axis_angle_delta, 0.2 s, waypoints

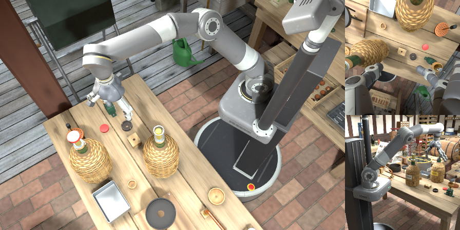R 450 499 322, -7 3 -100, 100 -6 -7, 87, tips 0 -64 176, 30 124 157, 0 46 176, -30 121 161. Base. Camera -60 836 1249, 29 -41 -86, -82 -57 0

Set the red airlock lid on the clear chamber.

position: 3.3 0.3 -3.8; rotation: -0.16 0.36 -0.92 1.6; gripper: 7.1; thumb: 0.0 1.0 0.0; index: 0.0 0.0 0.0; middle: 0.0 -0.6 -0.7; ring: 0.0 0.4 -0.4
